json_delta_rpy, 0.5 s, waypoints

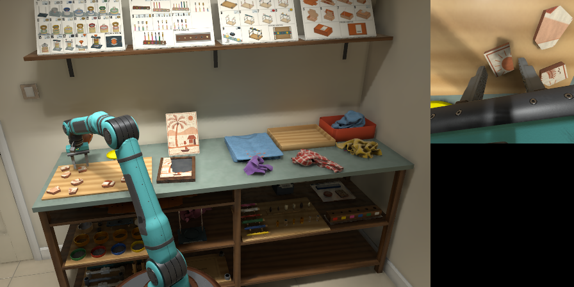R 303 726 39, 0 0 -100, -76 65 0, 53. Base. Camera -784 -724 905, 79 45 -42, 48 -88 -3

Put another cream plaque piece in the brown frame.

{"arm": {"position": {"x": 0.4, "y": 0.0, "z": -9.6}, "rotation": {"roll": 0.1, "pitch": 0.0, "yaw": 0.0}}, "base": {"forward": -0.1, "left": 0.2, "turn_left": 0.0}}
